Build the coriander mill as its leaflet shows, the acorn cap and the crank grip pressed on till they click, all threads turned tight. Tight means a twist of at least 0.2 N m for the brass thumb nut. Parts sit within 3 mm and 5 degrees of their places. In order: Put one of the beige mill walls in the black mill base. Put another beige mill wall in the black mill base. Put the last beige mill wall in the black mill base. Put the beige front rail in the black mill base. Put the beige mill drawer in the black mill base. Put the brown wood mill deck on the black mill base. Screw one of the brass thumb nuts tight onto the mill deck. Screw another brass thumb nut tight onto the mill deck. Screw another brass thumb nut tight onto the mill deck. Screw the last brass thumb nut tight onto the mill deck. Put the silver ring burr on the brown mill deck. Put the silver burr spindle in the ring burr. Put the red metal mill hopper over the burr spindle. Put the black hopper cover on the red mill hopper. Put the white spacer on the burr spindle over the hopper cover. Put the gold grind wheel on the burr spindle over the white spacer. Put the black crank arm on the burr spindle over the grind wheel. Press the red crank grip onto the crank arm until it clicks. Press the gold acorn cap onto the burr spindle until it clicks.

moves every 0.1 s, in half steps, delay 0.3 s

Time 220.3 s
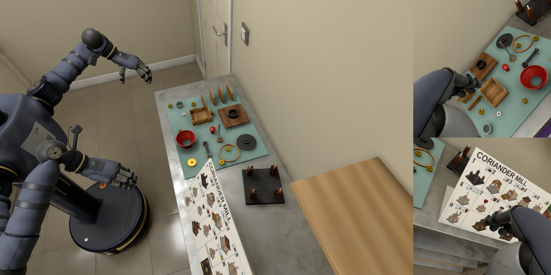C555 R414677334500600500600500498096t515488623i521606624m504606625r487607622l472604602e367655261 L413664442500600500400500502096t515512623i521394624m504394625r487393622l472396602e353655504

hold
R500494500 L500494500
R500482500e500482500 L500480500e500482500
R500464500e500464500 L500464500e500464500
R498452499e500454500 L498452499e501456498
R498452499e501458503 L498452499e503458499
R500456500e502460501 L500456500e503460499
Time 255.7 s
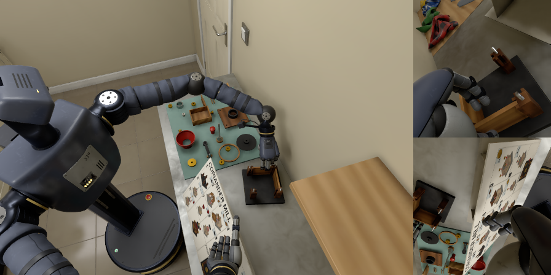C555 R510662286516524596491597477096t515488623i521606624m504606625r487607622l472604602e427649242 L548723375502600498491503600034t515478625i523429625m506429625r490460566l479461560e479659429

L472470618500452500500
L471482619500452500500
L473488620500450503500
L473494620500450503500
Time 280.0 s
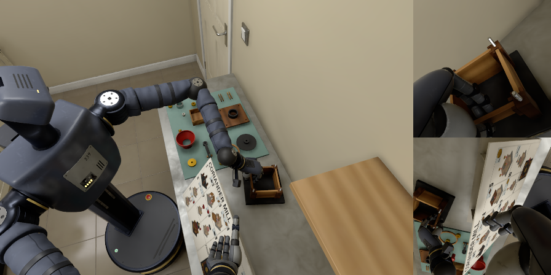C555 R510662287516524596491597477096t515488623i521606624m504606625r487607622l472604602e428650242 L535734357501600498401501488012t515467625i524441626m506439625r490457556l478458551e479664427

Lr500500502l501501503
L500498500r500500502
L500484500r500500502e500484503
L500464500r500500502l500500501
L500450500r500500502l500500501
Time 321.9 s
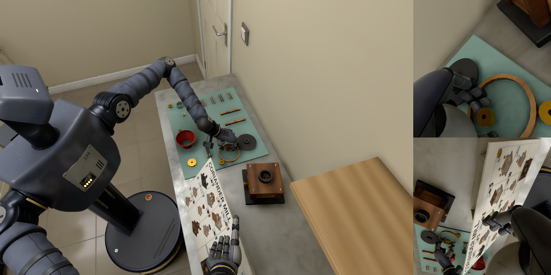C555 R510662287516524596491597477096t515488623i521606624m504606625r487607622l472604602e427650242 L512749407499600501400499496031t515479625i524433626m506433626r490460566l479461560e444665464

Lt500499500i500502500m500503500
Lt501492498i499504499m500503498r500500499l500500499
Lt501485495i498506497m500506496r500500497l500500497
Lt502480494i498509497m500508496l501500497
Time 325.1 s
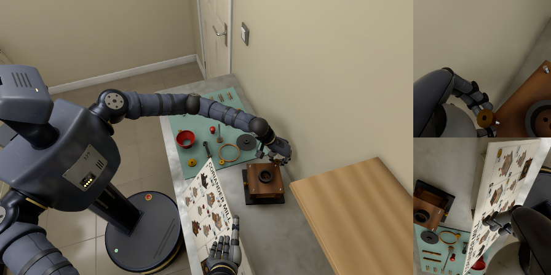C555 R510662287516524596491597477096t515488623i521606624m504606625r487607622l472604602e427649242 L563721371499600500403499523017t515472624i524439626m506440625r490458556l478458551e474683423

L502508501496500499500
L502508501498500499500
L500510500
L498510499
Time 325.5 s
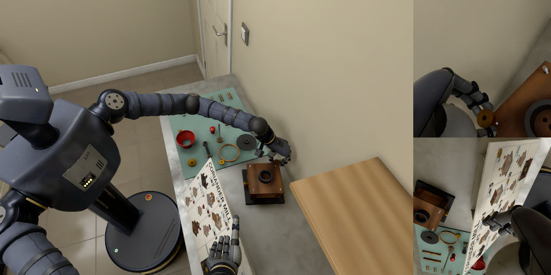C555 R510662287516524596491597477096t515488623i521606624m504606625r487607622l472604602e427649242 L563723371500600496403501523017t515472624i524439626m506440625r490458556l478458551e474684425

L498512499
L500512500
L500508500
hold
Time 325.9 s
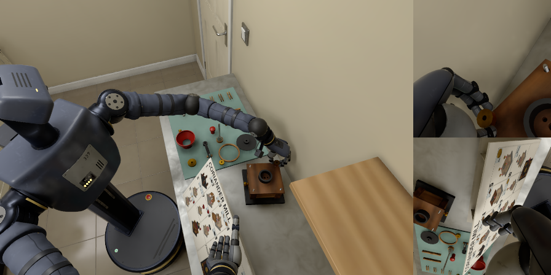C555 R510662287516524596491597477096t515488623i521606624m504606625r487607622l472604602e427649242 L563725371500600495403502523017t515472624i524439626m506440625r490458556l478458551e473685425

Lt501482495m500506498r500499500
hold
Lt501484496i499509497
L500500500504500501500t500493499i500504499m500503499
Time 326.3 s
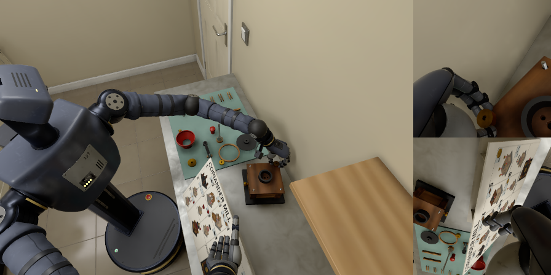C555 R510662287516524596491597477096t515488623i521606624m504606625r487607622l472604602e427649242 L563726371500600495403501523017t515472624i524439626m506440625r490458556l478458551e473686424

L497500500509500502500t500501500i500499500m500500499r500501500
L497500500507500500500t500502500i499498500m500498500
L497500500t500503500i499497500m500497500
L494500518t500504500i499497500m500497500
L489500540t500505499i500491499m500492499r500501502l500501501e488490536
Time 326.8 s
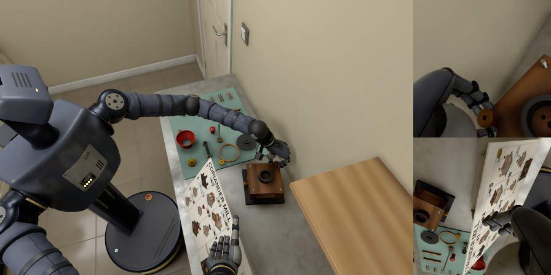C555 R510662287516524596491597477096t515488623i521606624m504606625r487607622l472604602e427649242 L563726372500600499403500523020t515473625i524438626m506439626r490458556l478458551e473685424

L484500508t500502500r500501506l501502505
L477500447m500495500r500501506l500501504
L495500431t500498500r500501504l500501503
L525498458i500504499r500500502l500500502
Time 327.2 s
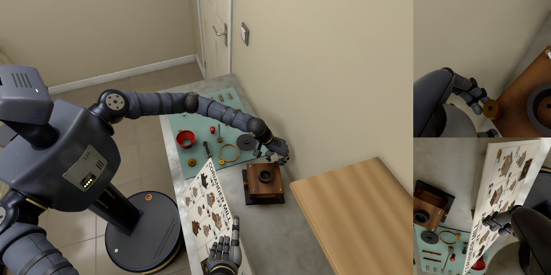C555 R510662286516524596491597477096t515488623i521606624m504606625r487607622l472604602e427649242 L562727376500600500403500523031t515477624i524429626m506433625r490459557l478459551e472684427

L536498513t500499500i500503500r500500502
L527498556
L502500567500500500500r500500502l500500502
L475500552r500500502
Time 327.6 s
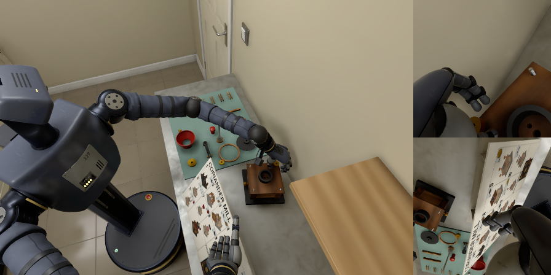C555 R510662286516524596491597477096t515488623i521606624m504606625r487607622l472604602e427649242 L564727367500600500403500523032t515476624i523428625m506430625r490460562l478460556e475685421

L465502490
L471500430r500500502l501500501
L496498424l501500501
L523500457i501505500
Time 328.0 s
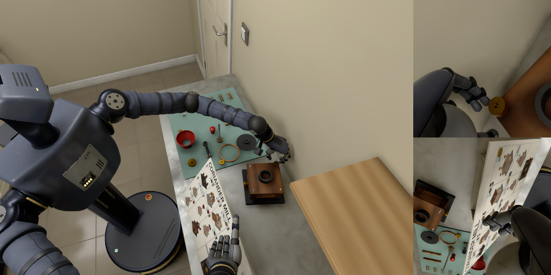C555 R510662287516524596491597477096t515488623i521606624m504606625r487607622l472604602e427649242 L562727378500600500403500523032t515477625i523430625m506430625r490460565l478460558e472684427

L535498514i500501500l500501501
L528498559
L502500567
L477500550e479494554
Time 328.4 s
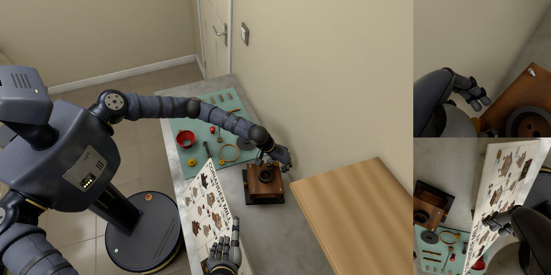C555 R510662286516524596491597477096t515488623i521606624m504606625r487607622l472604602e427649242 L564727366499600500403499523032t515476625i524430626m506430625r490460566l479460559e475685420

L464502488
L468500430
L495500425
L523500460i500505500
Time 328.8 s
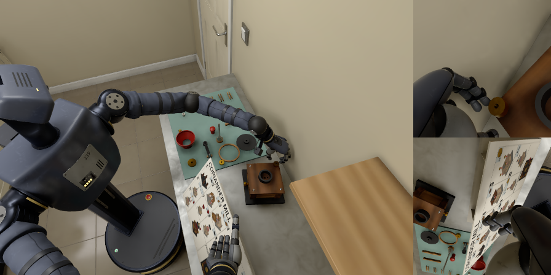C555 R510662287516524596491597477096t515488623i521606624m504606625r487607622l472604602e427650242 L562727378500600500403500523032t515477625i523430625m506430625r490460566l479461560e473684427

L536498515i500501500
L528498559
L501500564
L476500547t495495499
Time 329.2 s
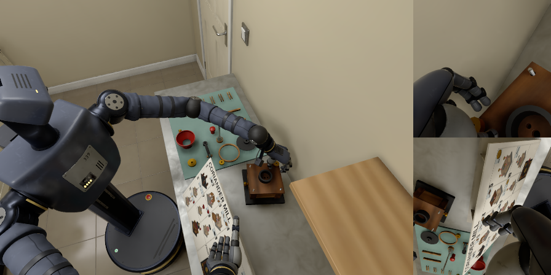C555 R510662286516524596491597477096t515488623i521606624m504606625r487607622l472604602e427650242 L564727367500600500403499523032t515477625i523430626m506430625r490460566l479461560e475685421

L466502489
L470500431t500499500
L495500425
L523500460i501505499
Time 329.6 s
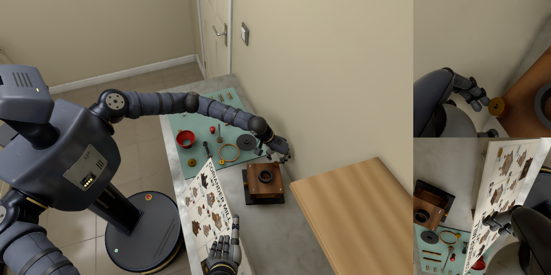C555 R510662287516524596491597477096t515488623i521606624m504606625r487607622l472604602e427650242 L562727377500600500403500523031t515476624i523430626m506430625r490460566l479461560e473684427

L535498517i500501500
L526498558
L501500564
L478500549t494496499e478494551
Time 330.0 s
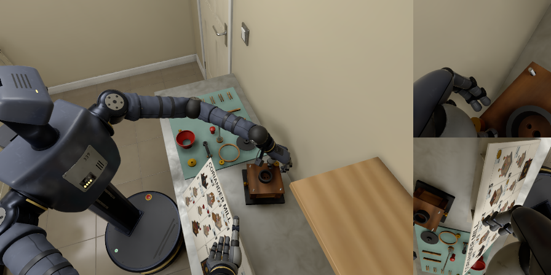C555 R510662286516524596491597477096t515488623i521606624m504606625r487607622l472604602e427650242 L564727367500600500403500523031t515476625i524430625m506430625r490460566l479461560e475686420

L466502489t498498499
L468500430
L495500425
L523500460i501505499
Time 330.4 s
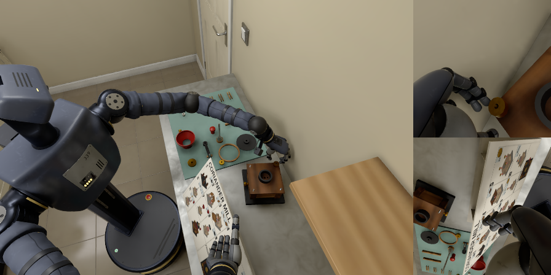C555 R510662287516524596491597477096t515488623i521606624m504606625r487607622l472604602e427650242 L562727377500600500403500523031t515476625i523430626m506430625r490460566l479461560e472684427

L535498517
L528498559i500500499
L501500564i500499500
L476502547
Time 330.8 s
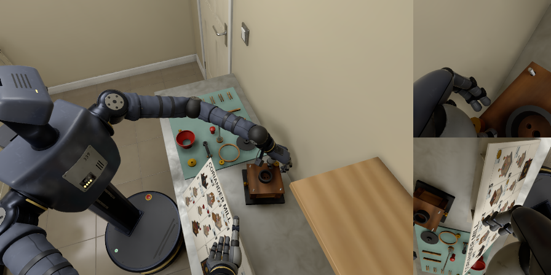C555 R510662286516524596491597477096t515488623i521606624m504606625r487607622l472604602e427650242 L564727367500600500403499523031t515476624i524431625m506430625r490460566l479461560e475685421

L466502489t499498500
L470500431
L477498424
L487498457i500505499
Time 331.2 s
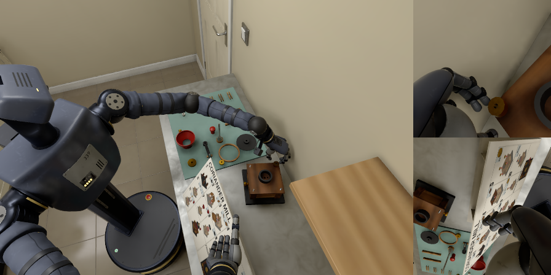C555 R510662287516524596491597477096t515488623i521606624m504606625r487607622l472604602e427650242 L562727377500600500403500523032t515477624i524430625m506430625r490460566l479461560e472684427

Li500501500m500505499
hold
hold
hold
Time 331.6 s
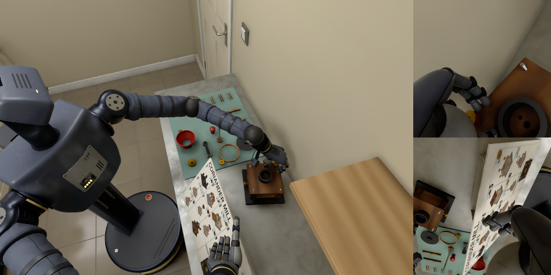C555 R510662286516524596491597477096t515488623i521606624m504606625r487607622l472604602e428650242 L559727366500600500403500523031t515476624i524430625m506430625r490460566l479461560e473686423

L521502499
L541502506m500499500
L539500535m500499500
L522498563e495484526
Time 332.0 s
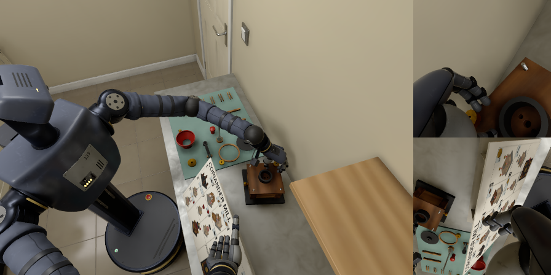C555 R510662287516524596491597477096t515488623i521606624m504606625r487607622l472604602e427650242 L559727366500600500403500523031t515476624i524430625m506431625r490460566l479461560e473686423

L492498562
L469500534t495494499
L464502472t499498500
L475500425
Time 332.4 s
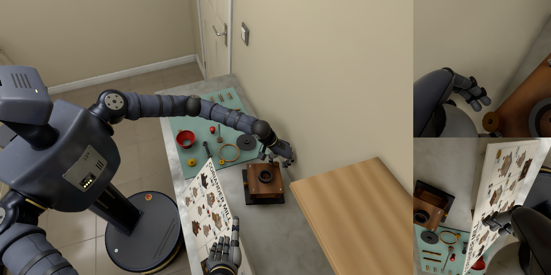C555 R510662286516524596491597477096t515488623i521606624m504606625r487607622l472604602e427649242 L566727375500600500403499523034t517479625i524430625m506430625r490460566l479461560e475684422

L504500430
L529500472i500504499m501503499
L534498531i500501500
L521500564m500501500
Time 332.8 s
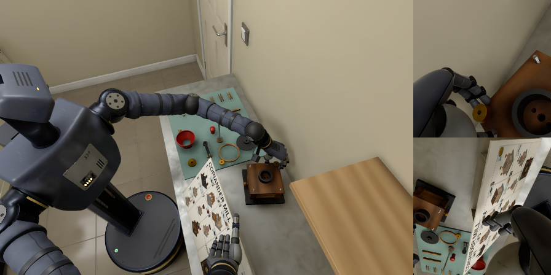C555 R510662287516524596491597477096t515488623i521606624m504606625r487607622l472604602e428649242 L560727369500600500403500523033t514476624i524429626m506427626r490460566l479461560e473685425

L494500564
L472500534
L465502470
L476500423
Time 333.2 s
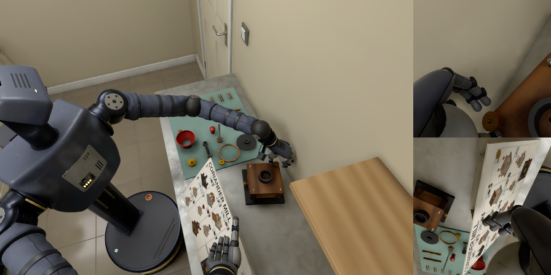C555 R510662286516524596491597477096t515488623i521606624m504606625r487607622l472604602e427649242 L565727375500600500403500523033t517479625i524430626m506430625r490460566l479461560e475684422

L503500431
L528500474
L534498531
L521498564e495486526
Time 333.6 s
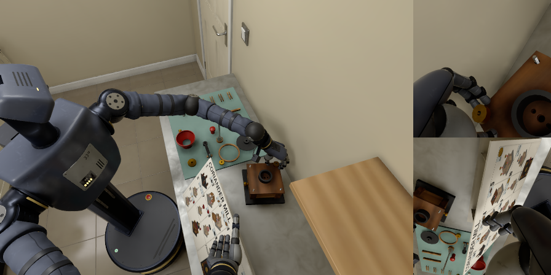C555 R510662287516524596491597477096t515488623i521606624m504606625r487607622l472604602e428649242 L560727368500600500403500523033t515476625i524429626m506428626r490460566l479461560e473686424

L494500564e483490548
L472500534
L465502470
L476500423
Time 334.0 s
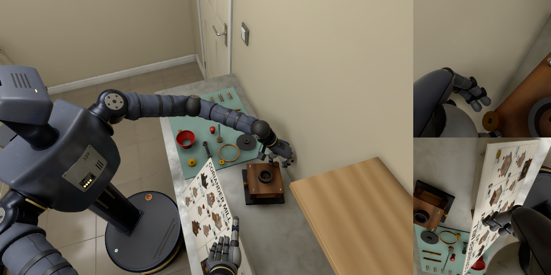C555 R510662286516524596491597477096t515488623i521606624m504606625r487607622l472604602e427649242 L565727375500600500403500523033t516478625i524430626m506430625r490460566l479461560e475684422

L503500431
L528498474
L534498531
L522500563
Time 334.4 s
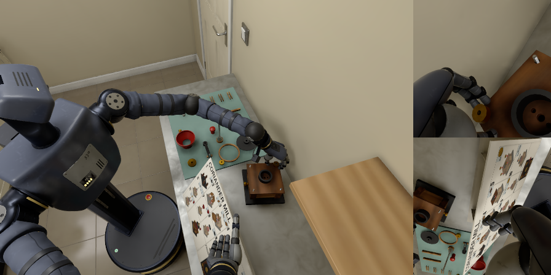C555 R510662287516524596491597477096t515488623i521606624m504606625r487607622l472604602e428649242 L560727368500600500403500523033t515476625i524429626m506427626r490460566l479461560e473685425

L494500564
L472500534
L465502470
L476500423
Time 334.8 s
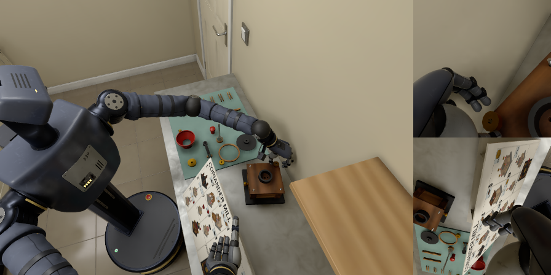C555 R510662286516524596491597477096t515488623i521606624m504606625r487607622l472604602e427649242 L565727375500600500403500523033t516478625i524430626m506430625r490460566l479461560e475684422

L503500431
L528500474
L534498531
L521500564
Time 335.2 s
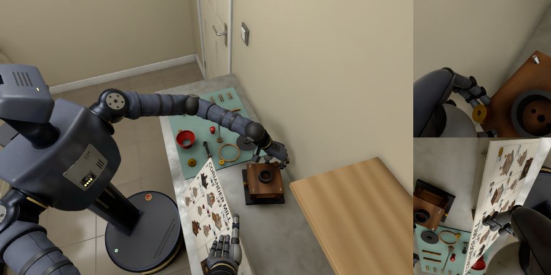C555 R510662287516524596491597477096t515488623i521606624m504606625r487607622l472604602e428649242 L560727368500600500403500523033t515476625i524429626m506427626r490460566l479461560e473686425

L494500564e485490546
L472500534
L465500470
L476500423
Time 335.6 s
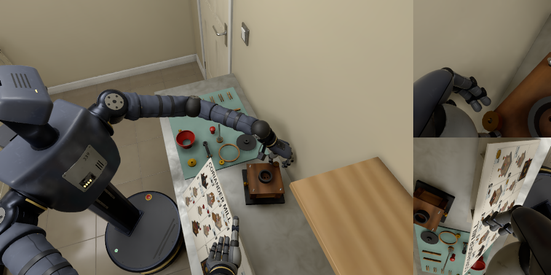C555 R510662286516524596491597477096t515488623i521606624m504606625r487607622l472604602e427649242 L565727375500600500403499523033t516478625i524430626m506430625r490460566l479461560e474685422

L504500430
L528500474i500504499
L534500531i500501500
L521498564
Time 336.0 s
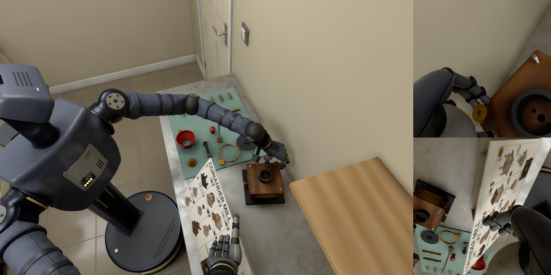C555 R510662287516524596491597477096t515488623i521606624m504606625r487607622l472604602e428649242 L560728368500600500403500523033t515476625i524429626m506427626r490460566l479461560e473685425

L494500564
L472500534
L465500470
L470498424
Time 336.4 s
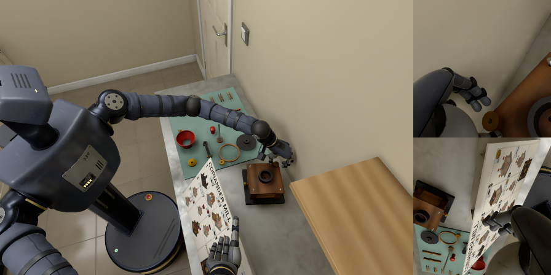C555 R510662286516524596491597477096t515488623i521606624m504606625r487607622l472604602e427649242 L565727375500600500403500523033t517478625i524431626m506430625r490460566l479461560e475684422

L481500427
hold
Lm501504499
Lm500501500
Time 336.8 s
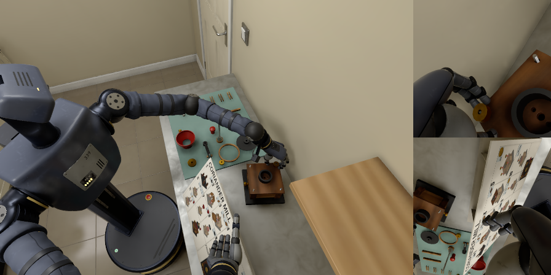C555 R510662287516524596491597477096t515488623i521606624m504606625r487607622l472604602e428649242 L560727369500600500403500523034t515476625i524429626m506425626r490460566l479461560e472686425

hold
hold
L523500500
L541500509
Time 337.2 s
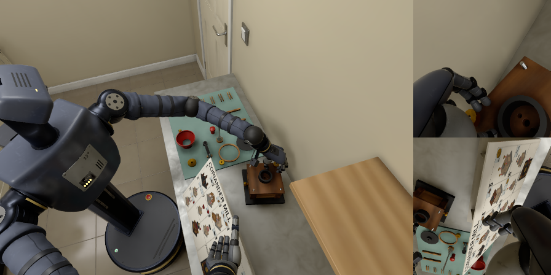C555 R510662287516524596491597477096t515488623i521606624m504606625r487607622l472604602e427649242 L559727366500600500403500523031t515476625i524430626m507430625r490460566l479461560e473687423

L539500535
L521500561
L494498561e483490548
L472500534
